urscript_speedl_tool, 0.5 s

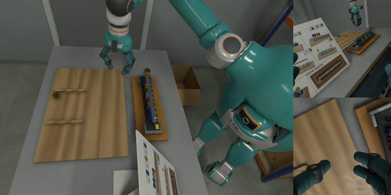R -37 463 497, 0 100 0, 97 0 -23, 34, tips 0 -26 145, 12 25 146, -12 25 146. L 387 370 24, -79 20 58, 61 28 74, 126, tips 0 75 145, 12 -74 147, -12 -74 147. Base. Camera 1439, 12 78 62, 99 -15 0

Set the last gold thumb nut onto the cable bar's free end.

speedl(in_tool([-0.134, -0.223, 0.004, 0.01, 0.01, -0.21]), a=5) # right
rq_move(186) # right
set_thumb([0.000, 0.000, 0.000]) # right
set_index([0.000, 0.000, 0.000]) # right
set_middle([0.000, 0.000, 0.000]) # right
speedl(in_tool([0.000, 0.000, 0.000, 0.00, 0.00, 0.00]), a=5) # left
rq_move(0) # left
set_thumb([0.000, 0.000, 0.000]) # left
set_index([0.000, 0.000, 0.000]) # left
set_middle([0.000, 0.000, 0.000]) # left
set_base([0.000, 0.000, 0.000])
